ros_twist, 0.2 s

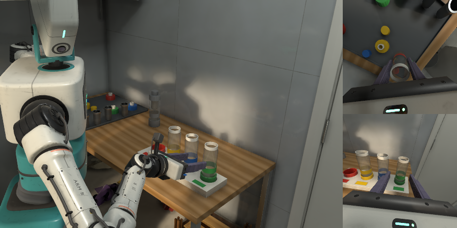R 488 -64 979, 79 53 -31, 56 -83 0, 68. L 30 752 938, 0 0 -100, -31 -95 0, 54. Camera 187 -981 1547, 21 90 -38, 98 -22 4

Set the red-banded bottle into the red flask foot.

right_twist: {linear: {x: 0.000, y: 0.000, z: 0.000}, angular: {x: 0.00, y: 0.00, z: 0.00}}
right_gripper: {position: 0.068}
left_twist: {linear: {x: 0.000, y: 0.000, z: 0.000}, angular: {x: 0.00, y: 0.00, z: 0.00}}
left_gripper: {position: 0.039}
